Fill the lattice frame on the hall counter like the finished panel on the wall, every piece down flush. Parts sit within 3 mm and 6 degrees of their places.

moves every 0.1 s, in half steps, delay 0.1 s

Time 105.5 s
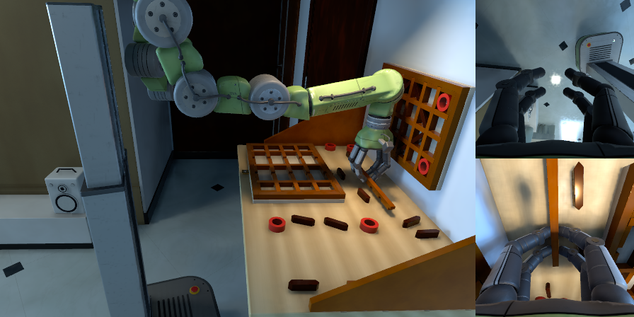C525 R600598445500600500400500496006t519489646i518511646m482512646r482489646e523541435 L444593598500600500512500401030t518523647i518477647m482477647r482523647e437556526

R477476501500522500500
R471482503500532500500
R468488504501536502500
R465492502501536502500
R465496502500536500500
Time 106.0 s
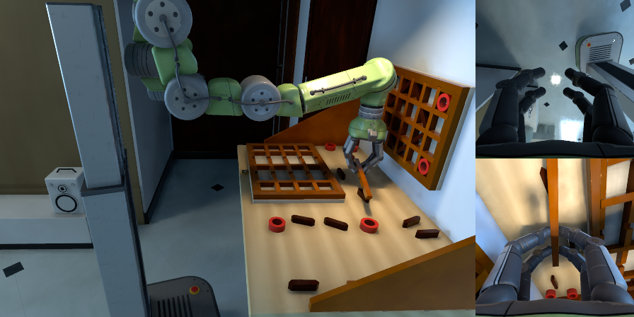C525 R593593446500600500402500522006t519489646i518511646m482512646r482489646e518542434 L444593598500600500512500401030t518523647i518477647m482477647r482523647e437556526

R465498502500538500500
R465498502501536502500
R465498502499536502500
R465500500499536502500
R465500502500536500500
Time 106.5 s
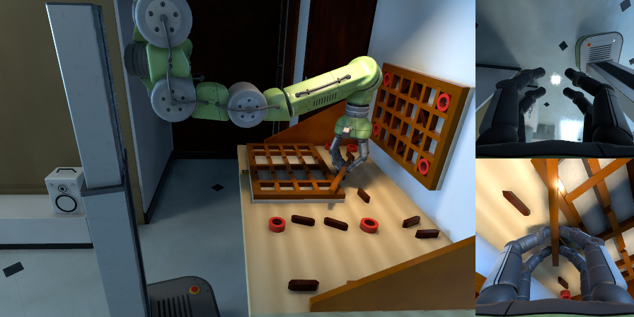C525 R585593446500600500414500551006t519489646i518511646m482512646r482489646e510546434 L444593598500600500512500401030t518523647i518477647m482477647r482523647e437556526

R465500502500536500500
R465498502501536502500
R465500500501538502500
R467500502500538500500
R467500502500536500500
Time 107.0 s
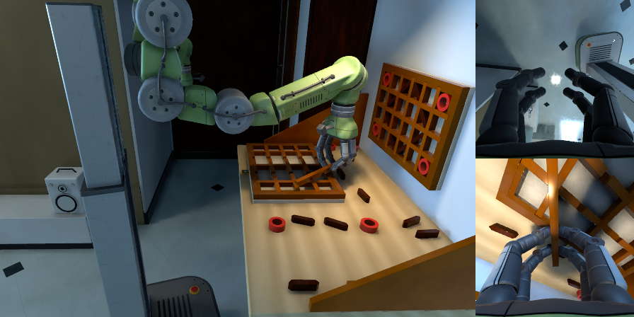C525 R575593447500600500440500580006t519489646i518511646m482512646r482489646e502550434 L444593598500600500512500401030t518523647i518477647m482477647r482523647e437556526

R465498502501536502500
R465498500501536502500e472500498
R465500502500536500500e470496497
R465502502500536500500
R465504500501536502500
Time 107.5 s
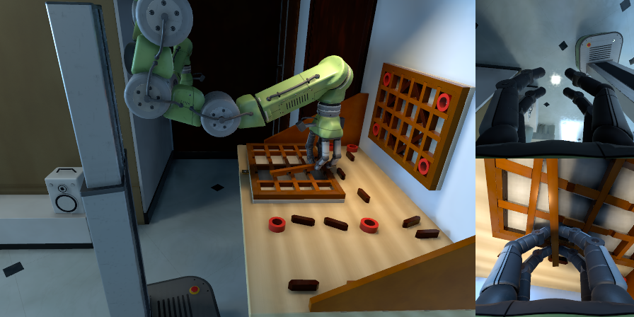C525 R566593448501600500470500595006t519489646i518511646m482512646r482489646e494552433 L444593598500600500512500401030t518523647i518477647m482477647r482523647e437556526

R469504501501534502500e474500498
R473506502498528501500
R479506500498520501500
R489506499
R498506499
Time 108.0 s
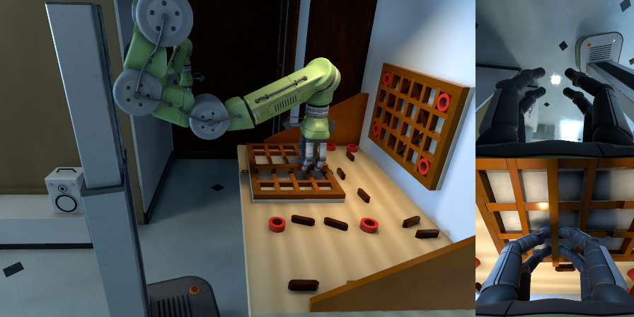C525 R559594448500600499495501600006t519489646i518511646m482512646r482489646e487553432 L444593598500600500512500401030t518523647i518477647m482477647r482523647e437556526

hold
hold
hold
R497502497
R499508496500502500500
R499512498
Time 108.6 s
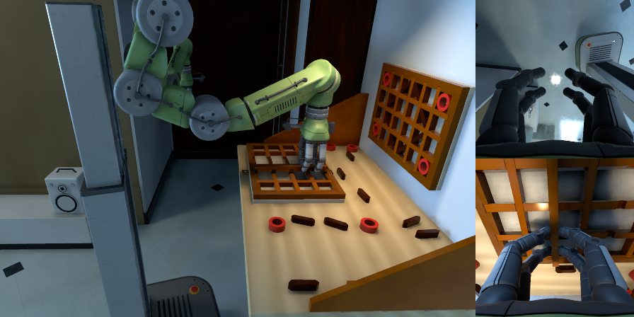C525 R559595448500600499496501600006t519489646i518511646m482512646r482489646e487554432 L444593598500600500512500401030t518523647i518477647m482477647r482523647e437556526

R500514500
R500512500
R499508498
R497504497
R495506497
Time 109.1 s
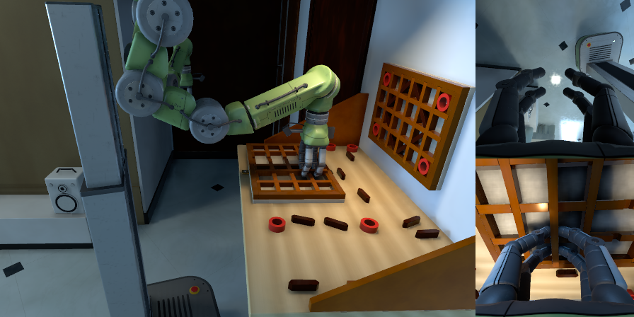C525 R559598448500600499496501600006t519489646i518511646m482512646r482489646e487556432 L444593598500600500512500401030t518523647i518477647m482477647r482523647e437556526

R496510499
R498510501
R498506501
hold
hold
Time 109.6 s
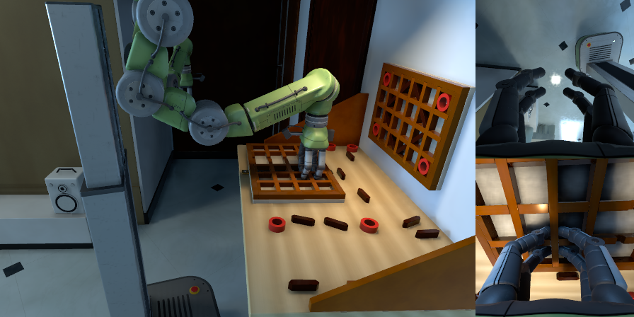C525 R559600448500600499496501600006t519489646i518511646m482512646r482489646e487557432 L444593598500600500512500401030t518523647i518477647m482477647r482523647e437556526

hold
R497500499t500510496i500485494m500486495r500514494
R497498499t500503498i500495498m500495498r500505498
Rt500499500i500501500m500501500r500499500
Rt500499500i500501500r500499500
Rt500499500i500502500m500502500r500499500
Rt500498500i500502500m500502500r500498500
Rt500494500i500505500m500506500r500494500
Rt500489500i500511500m500511500r500488500
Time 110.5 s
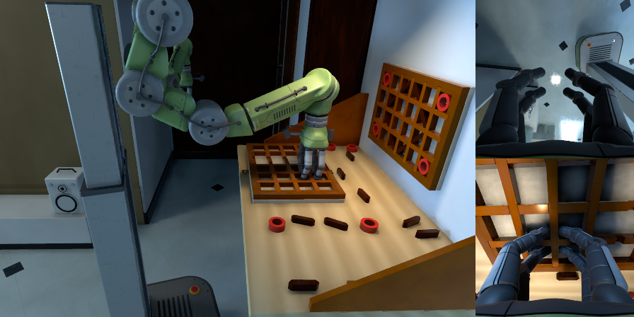C525 R559600448500600499496501600012t519486647i518514647m482514646r482486646e487557432 L444593598500600500512500401030t518523647i518477647m482477647r482523647e437556526

Rt500489500i500511500m500510500
Rt500493500r500492500
Rm500504500
hold
hold
R498498499
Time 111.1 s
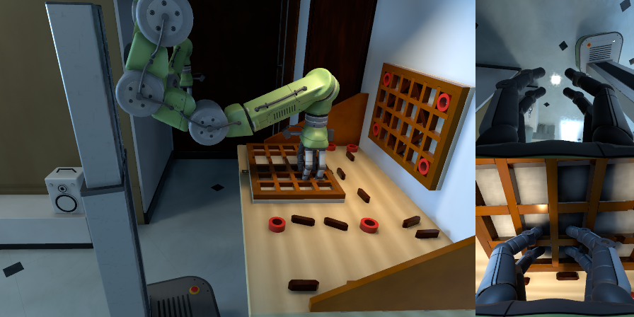C525 R559600448500600499496501600035t519474647i518526647m482526646r482474647e486557432 L444593598500600500512500401030t518523647i518477647m482477647r482523647e437556526

R498486499t500494500i500506500m500506500r500494500
R499470496t500489500i500512500m500511500r500488500
R504464478t500484500i500516500m500516500r500484500 L498500499
R511468455t500483500i500518500m500518500r500482500
R518480430t500482500i500519500m500519500r500481500
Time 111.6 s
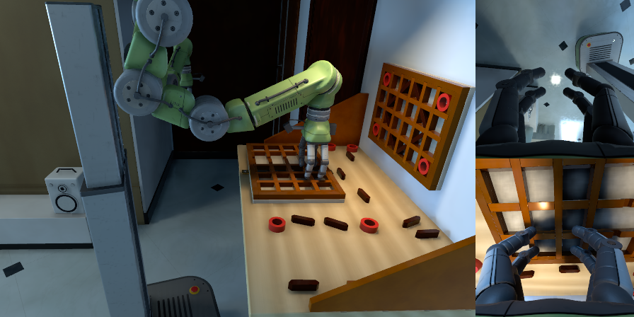C525 R560594445500600500496500600061t519461647i518538647m482538647r482462647e487554431 L444593598500600500512500401030t518523647i518477647m482477647r482523647e437556526

R524490409t500482500i500519500m500519500r500481500
R526496400t500484500i500517500m500517500r500483500e518484478 L499498498
R526498400
R524500403
R524500403
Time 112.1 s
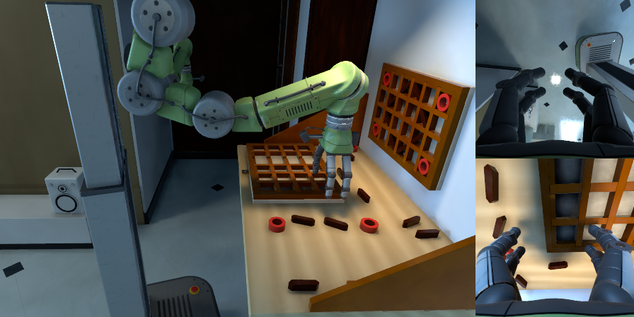C525 R567593420500600500496500600109t519438647i518562647m482562647r482438647e492550426 L444593598500600500512500401030t518523647i518477647m482477647r482523647e437556526

R524500403499500498500
R524498403
R524498403
R526498402
R526498402
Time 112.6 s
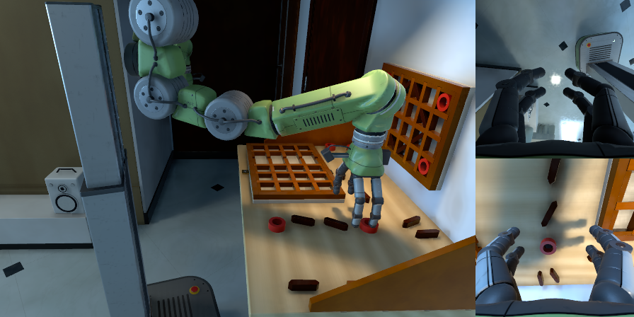C525 R574593394500600500496499600110t519437647i518563647m482563647r482437647e501548417 L444593598500600500512500401030t518523647i518477647m482477647r482523647e437556526

R524498403
R524498403
R524498407
R521502418
R516508436
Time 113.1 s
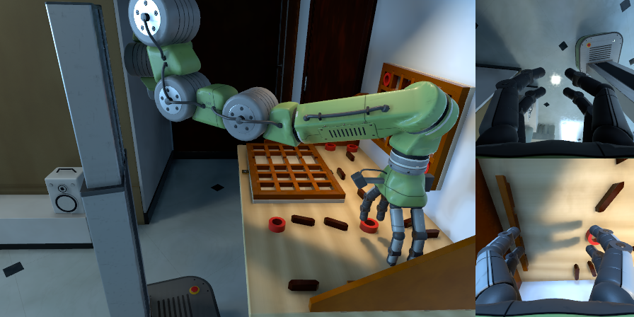C525 R581593368499600500496499600110t519437647i518563647m482563647r482437647e513542404 L444593598500600500512500401030t518523647i518477647m482477647r482523647e437556526

R508508466
R501504491
hold
R497500505
hold
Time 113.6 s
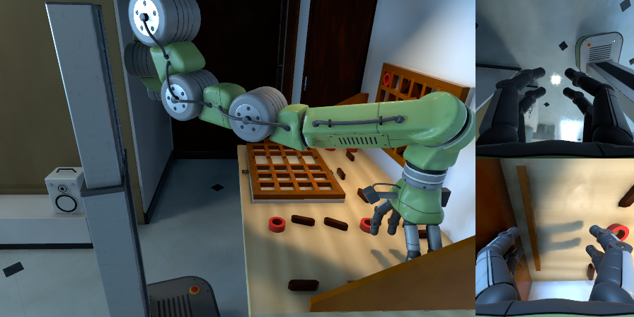C525 R583595361500600500496500600110t519437647i518563647m482563647r482437647e516541398 L444593598500600500512500401030t518523647i518477647m482477647r482523647e437556526

hold
hold
R499516502e501518502
R497534505
R497536505
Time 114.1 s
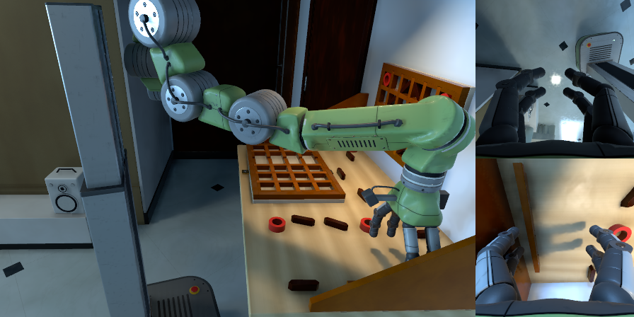C525 R583598361500600500496500600110t519437647i518563647m482563647r482437647e516542399 L444593598500600500512500401030t518523647i518477647m482477647r482523647e437556526

R499524502
R496516501
R497508503
R497502509
R497498518
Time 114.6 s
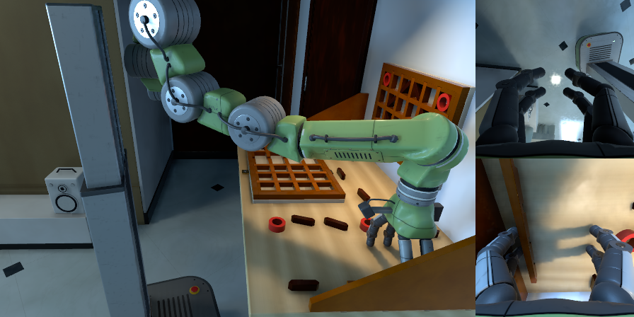C525 R583603362500600500496500600110t519437647i518563647m482563647r482437647e516546399 L444593598500600500512500401030t518523647i518477647m482477647r482523647e437557526

R497498524
R496498528
R496498528
R496500522
R497498511
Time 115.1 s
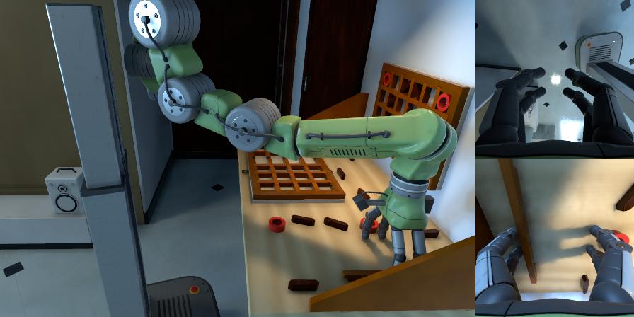C525 R583603369500600500496500600110t519437647i518563647m482563647r482437647e514548403 L444593598500600500512500401030t518523647i518477647m482477647r482523647e437557526

R497498503
R498494499
R497490497
R498480499
R498470501
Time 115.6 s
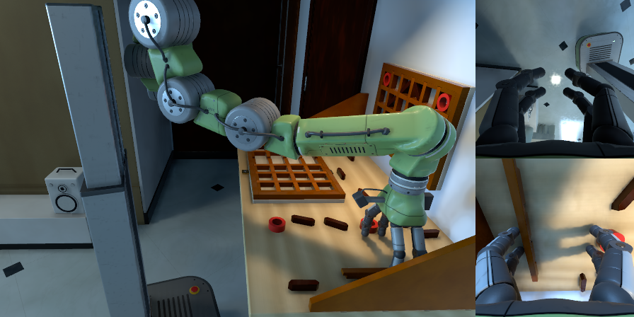C525 R583602369500600500496500600110t519437647i518563647m482563647r482437647e514548403 L444593598500600500512500401030t518523647i518477647m482477647r482523647e437557526

R498462501
R498462501
R498474501
hold
hold
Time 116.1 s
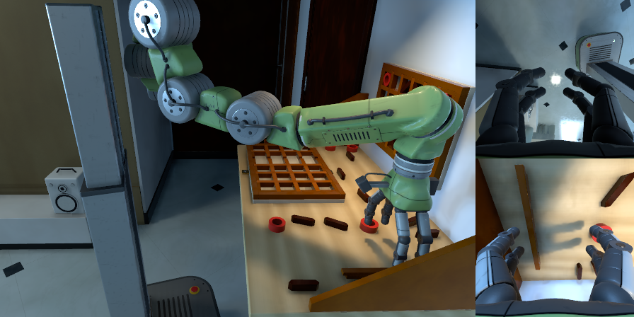C525 R583594369500600500496500600110t519437647i518563647m482563647r482437647e515544403 L444593598500600500512500401030t518523647i518477647m482477647r482523647e437557526

R498498501
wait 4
R496498501
hold
hold
R485492492t500504500i500499500m500498500r500502500
R471488480t500509500i500493500m500492500r500507500
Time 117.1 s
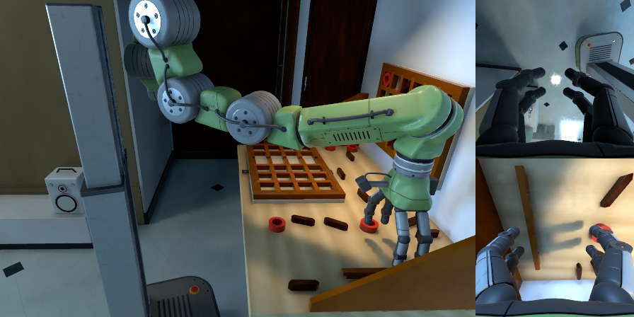C525 R583594369500600500496500600110t519437647i518563647m482563647r482437647e515544403 L444593598500600500512500401030t518523647i518477647m482477647r482523647e437557526

R457490463t500512500i500489500m500489500r500511500
R450496453i500490500m500489500r500511500
R452502454t500505500i500490500m500489500r500511500
R462506464t500503500i500489500m500489500r500511500
R480508481t500504500i500489500m500489500r500511500
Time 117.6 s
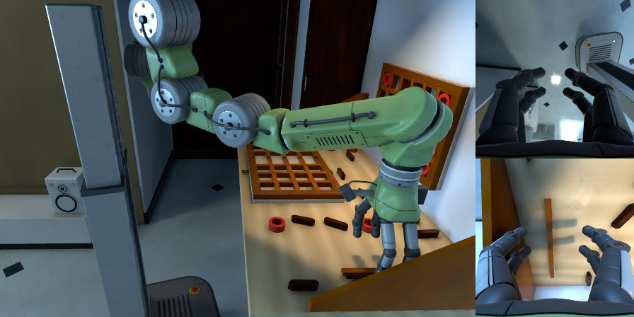C525 R572593358500600500496500600085t519449647i518550647m482549647r482451647e509545400 L444593598500600500512500401030t518523647i518477647m482477647r482523647e437557526

R491506492t500506500i500489500m500488500r500511500
Rt500508500i500489500m500488500r500511500
Rt500508500i500488500m500488500r500512500
Rt500508500i500488500m500488500r500513500
Rt500511500i500487500m500488500r500513500
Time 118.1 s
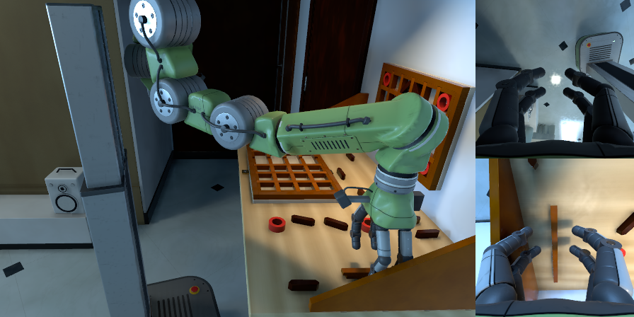C525 R570595357500600500496500600058t519459647i518533647m482532647r482469647e507546399 L444593598500600500512500401030t518523647i518477647m482477647r482523647e437557526

R499498503t500512499i500487499m500488499r500508499
Rt500513499i500494499m500494499r500507499
Rt500513500i500494500m500495500
Rt500501500i500497500m500498500
Rt500504498i500489497m500490497r500510497
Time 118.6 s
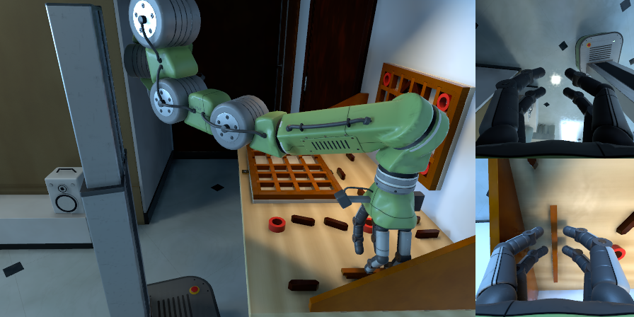C525 R570595357500600500496500600027t519477647i518520647m482520646r482481646e507546399 L444593598500600500512500401030t518523647i518477647m482477647r482523647e437557526

Rt500504500i500498500m500499500r500501500
Rt500505499i500496499m500496499r500504499
Rt500508498i500491497m500492497r500508497
Rt500501501i500503501m500503501r500497501
Rt500502500i500498500m500498500r500502500
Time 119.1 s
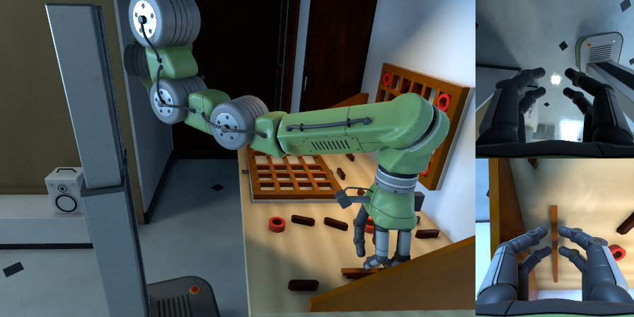C525 R570595357500600500496500600011t519483645i518511644m482511644r482489644e507546399 L444593598500600500512500401030t518523647i518477647m482477647r482523647e437557526

Rt500498502i500507503m500507503r500493503
Ri500505501
Rm500504501
Ri500502500r500498500
hold
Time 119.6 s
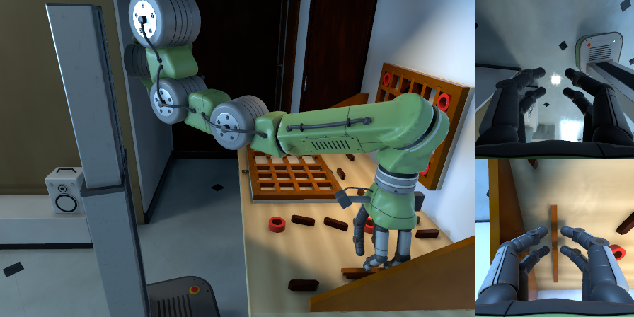C525 R570595357500600500496500600020t519482647i518518647m482518647r482482647e507546399 L444593598500600500512500401030t518523647i518477647m482477647r482523647e437557526

hold
R498516501
R498534501
R498538501
R498532501
R498520501
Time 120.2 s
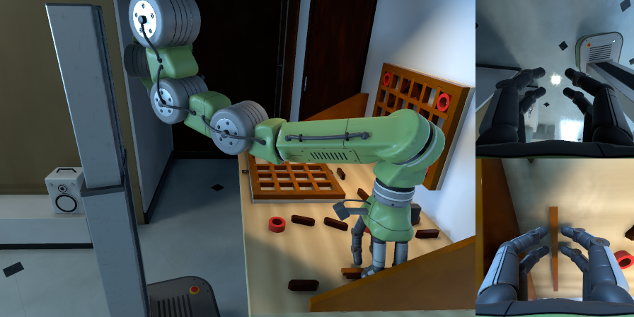C525 R570602357500600500496500600020t519482647i518518647m482518647r482482646e507549399 L444593598500600500512500401030t518523647i518477647m482477647r482523647e437557526

hold
hold
hold
Rt500505500i500495500m500495500r500505500
hold
Rt500505500i500495500m500495500
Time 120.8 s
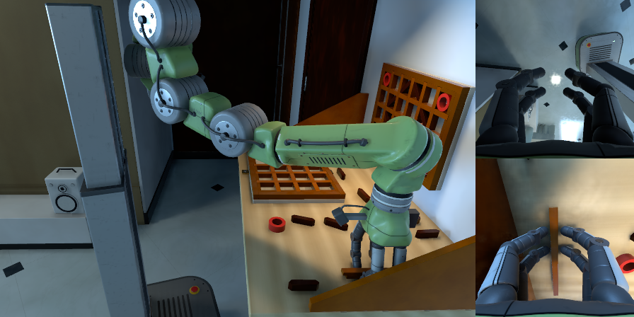C525 R570603357500600500496500600016t519484647i518516647m482516647r482484646e507550400 L444593598500600500512500401030t518523647i518477647m482477647r482523647e437557526

Rt500505500i500495500m500495500r500505500
Rt500505500i500495500m500495500r500505500
Rt500501499i500498499m500498499r500501499
Rt500506497i500491496m500491496r500508496
Rt500511494i500484492m500484492r500515492
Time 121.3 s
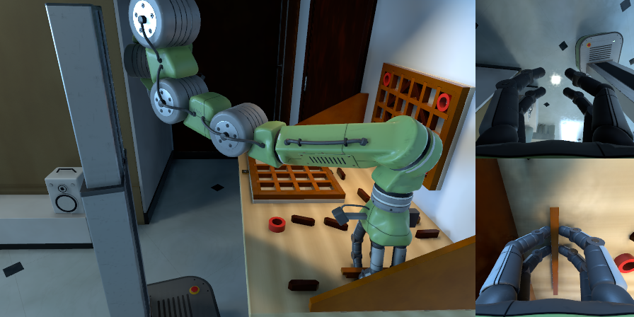C525 R570603357500600500496500600009t519488647i518513647m482512647r482487647e507550400 L444593598500600500512500401030t518523647i518477647m482477647r482523647e437557526

Rt500514493i500480490m500480490r500520490
Rm500481491r500519491
R498484501t500513494i500481491
R498460501r500518492
R498448513
R500454534
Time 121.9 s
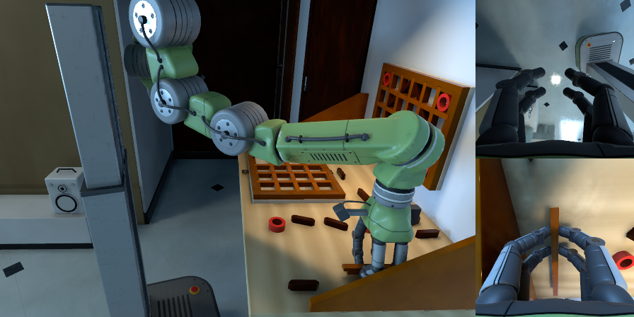C525 R571600357500600500496500600006t519489646i518512646m482511646r482488646e507548399 L444593598500600500512500401030t518523647i518477647m482477647r482523647e437557526

R504468561
R506482588
R505494605
R503498610
R500498609
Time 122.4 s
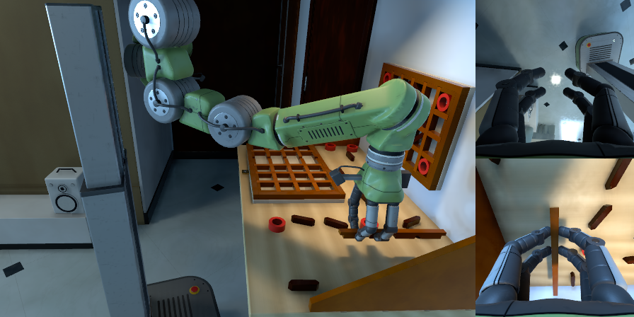C525 R572593375500600499496501600006t519489646i518512646m482511646r482488646e505548408 L444593598500600500512500401030t518523647i518477647m482477647r482523647e437557526

R498498607
R494500609
R491500607
R488500604
R482498606
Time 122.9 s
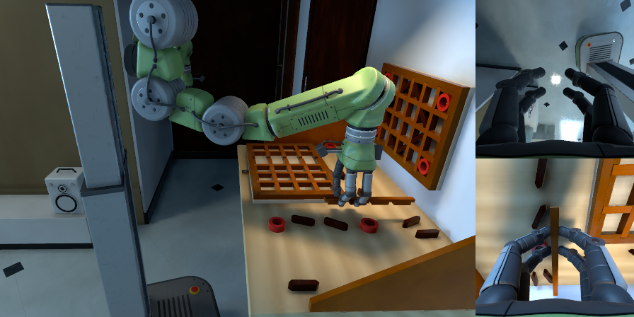C525 R572593402500600499496501600006t519489646i518512646m482511646r482488646e499552420 L444593598500600500512500401030t518523647i518477647m482477647r482523647e437557526

R478498605
R474500604
R467500602
R461498598502498501500
R454498596
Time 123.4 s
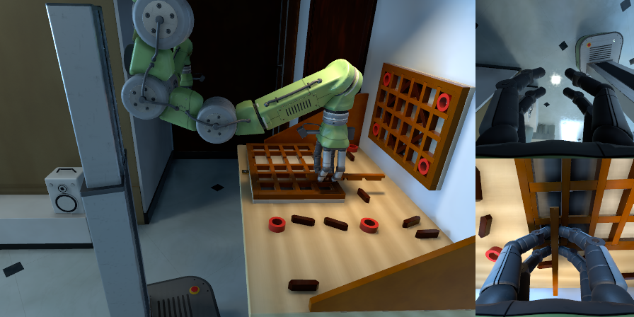C525 R565593433501600499496501600006t519489646i518512646m482511646r482488646e492555429 L444593598500600500512500401030t518523647i518477647m482477647r482523647e437557526

R447500594
R439500588
R434500583
R425500577
R419500569
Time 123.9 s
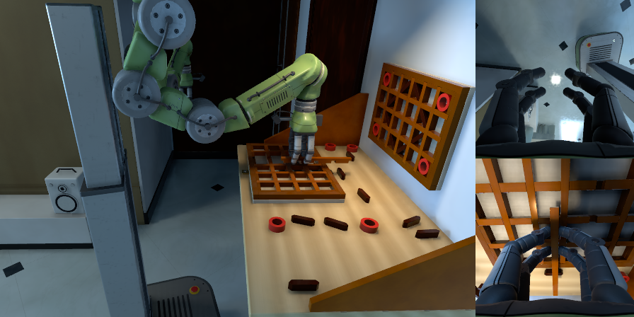C525 R550592459500600500496500600006t519489646i518512646m482511646r482488646e483557433 L444593598500600500512500401030t518523647i518477647m482477647r482523647e437557526

R421502558
R429508543501500502500
R449512526
R478510509
hold
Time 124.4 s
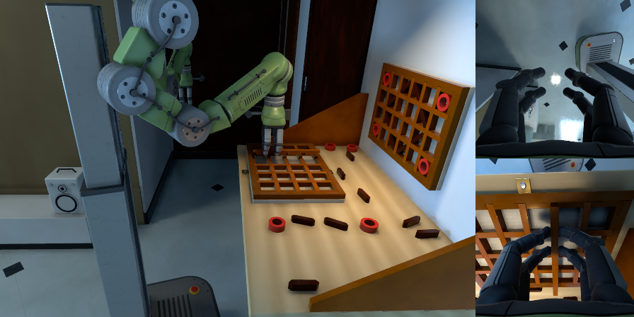C525 R532594473501600499496501600006t519489646i518512646m482511646r482489646e473559432 L444593598500600500512500401030t518523647i518477647m482477647r482523647e437557526

R501502498
hold
hold
hold
hold
hold
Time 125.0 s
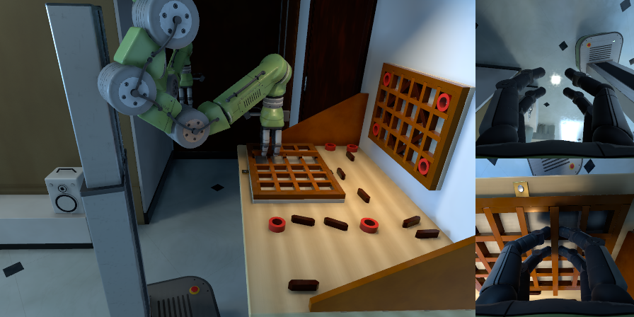C525 R531595473500600500496500600006t519489646i518512646m482511646r482489646e473560432 L444593598500600500512500401030t518523647i518477647m482477647r482523647e437557526

hold
R501500496
hold
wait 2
R499504498500498500500
R499508498
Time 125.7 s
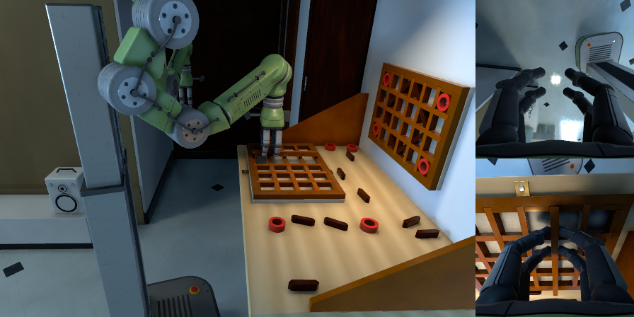C525 R532595473500600500495500600006t519489646i518512646m482511646r482489646e473560432 L444593598500600500512500401030t518523647i518477647m482477647r482523647e437557526

R501512498e497504497
R499514498e495504497
R499512498e497504497
R499508498e497502497
R498506499e495500497
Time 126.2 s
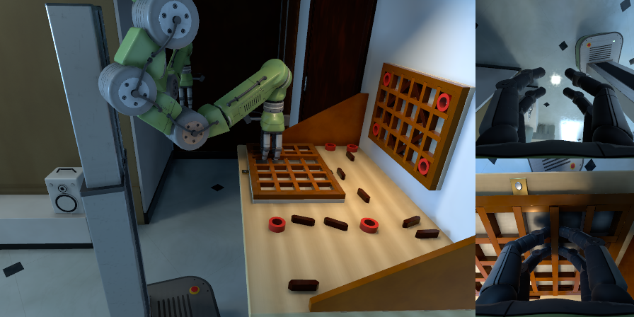C525 R532598473500600500495500600006t519489646i518511646m482511646r482489646e473561432 L444593598500600500512500401030t518523647i518477647m482477647r482523647e437557526

R496506499e494500495
R497508497e495502497
R499510498e497502497
hold
hold
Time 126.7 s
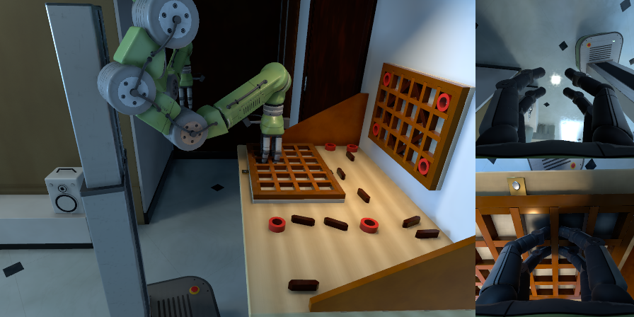C525 R532600473500600500495500600006t519489646i518511646m482511646r482488646e472561431 L444593598500600500512500401030t518523647i518477647m482477647r482523647e437557526

hold
Rt500506497i500490496m500490496r500509496
Rt500501500i500499500m500499500r500501500
R499498498t500499500i500501500m500501500r500499500
Rt500499500i500502500m500502500r500499500
Rt500498500i500502500m500502500r500498500
Rt500498500i500502500m500502500r500498500
Rt500490500i500508500m500510500r500491500
Rt500488500i500511500m500513500r500489500
R498500499i500510500m500511500
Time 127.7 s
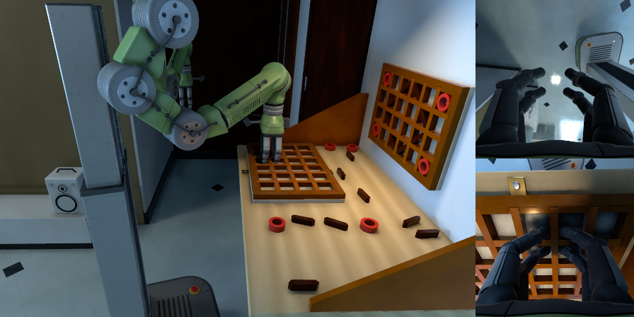C525 R532600473500600500495500600016t519484647i518516646m482515646r482484646e472561431 L444593598500600500512500401030t518523647i518477647m482477647r482523647e437556526

hold
hold
Ri500502500
hold
Rm500501501
R499496498t500503500i500497500m500498500r500502500e498490499 Le500502500
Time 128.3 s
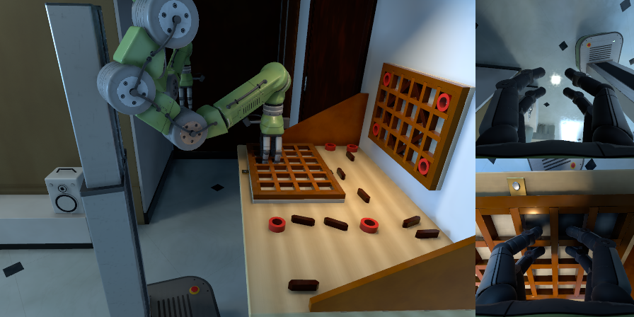C525 R532600473500600500495500600036t519474646i518526646m482526646r482475646e472561431 L444593598500600500512500401030t518523647i518477647m482477647r482523647e437556526

R499482498t500505500i500496500m500496500r500504500
R503470495i500496500m500495500
R519466486500504500500t500505500i500496500m500496500r500504500
R540470473500510500500t500504500i500496500m500496500r500504500
R559480455500516500500t500501500i500498500m500498500r500501500
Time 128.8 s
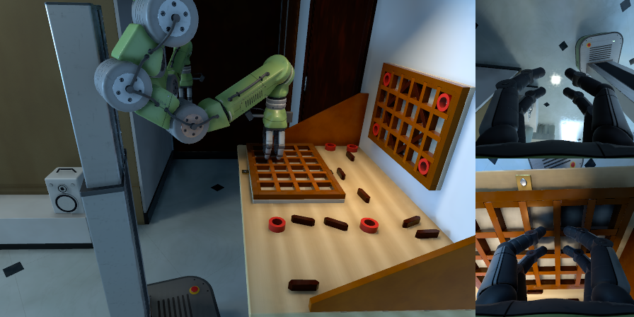C525 R535594471500600500497500600025t519480646i518521646m482521646r482479646e473557431 L444593598500600500512500401030t518523647i518477647m482477647r482523647e437557526

R571492438500518500500t500506498i500491498m500491498r500508498
R569498426499520498500t500501500i500499500m500499500r500501500
R563498420499522498500t500506499i500492498m500492498r500508498
R553498415499520498500t500498501i500502501m500502501r500498501
R543500409499520498500
